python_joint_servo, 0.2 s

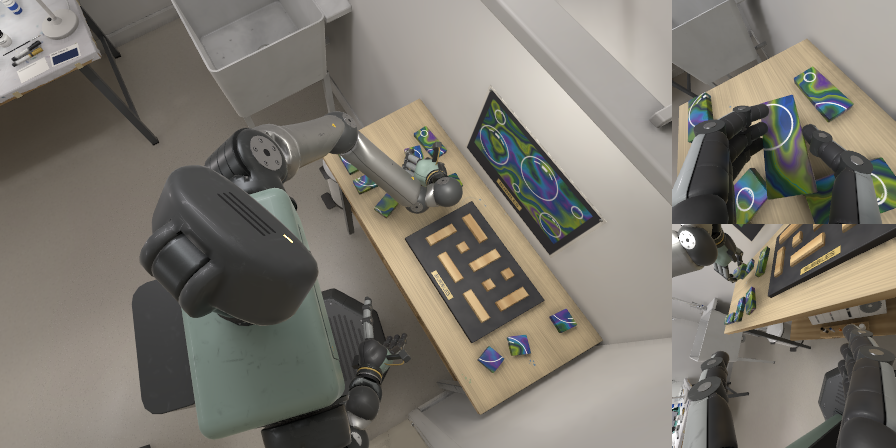R joints -47 16 -10 122 -37 -17 132, 240 -18 104, 44 72 -53, 33 -68 -66, 126, tips 0 -75 145, 23 74 147, 0 74 147, -23 74 147. L joints 37 34 -84 75 66 -111 147, 495 413 80, 2 77 -64, 93 -25 -28, 39, tips 0 30 146, 23 -26 146, 0 -26 146, -23 -30 147. Torso joints 945. Base. Camera 184 -127 1221, 1 34 -94, 96 -27 -9
right.servo_j([-0.825, 0.273, -0.170, 2.133, -0.649, -0.293, 2.298])
right.gripper.move(0.126)
right.move_thumb(0.000, -0.075, 0.145)
right.move_index(0.023, 0.074, 0.147)
right.move_middle(0.000, 0.074, 0.147)
right.move_ring(-0.023, 0.074, 0.147)
left.servo_j([0.643, 0.600, -1.460, 1.313, 1.158, -1.937, 2.568])
left.gripper.move(0.039)
left.move_thumb(0.000, 0.030, 0.146)
left.move_index(0.023, -0.026, 0.146)
left.move_middle(0.000, -0.026, 0.146)
left.move_ring(-0.023, -0.030, 0.147)
torso.move(0.945)
base.move(0.000, 0.000, 0.000)

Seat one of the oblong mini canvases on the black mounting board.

right.servo_j([-0.824, 0.273, -0.170, 2.134, -0.649, -0.294, 2.298])
left.servo_j([0.678, 0.632, -1.580, 1.438, 1.139, -1.902, 2.595])
left.gripper.move(0.037)
left.move_thumb(0.000, 0.029, 0.145)
left.move_index(0.023, -0.025, 0.146)
left.move_middle(0.000, -0.027, 0.146)
left.move_ring(-0.023, -0.026, 0.146)
